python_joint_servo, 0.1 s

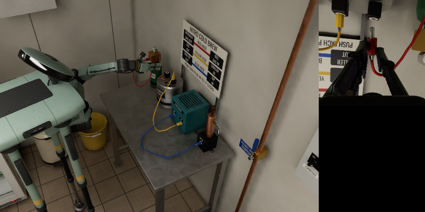R joints -71 93 60 124 -57 -65 122, 805 43 297, 93 -11 -34, 8 99 -9, 17. Torso joints 577. Base. Camera -150 -1153 1328, 47 58 -67, 78 -63 0
arm.servo_j([-1.238, 1.626, 1.055, 2.157, -0.990, -1.141, 2.129])
arm.gripper.move(0.017)
torso.move(0.577)
base.move(0.000, 0.000, 0.000)

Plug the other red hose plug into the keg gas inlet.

arm.servo_j([-1.193, 1.556, 1.131, 2.075, -0.852, -0.958, 2.250])
arm.gripper.move(0.008)
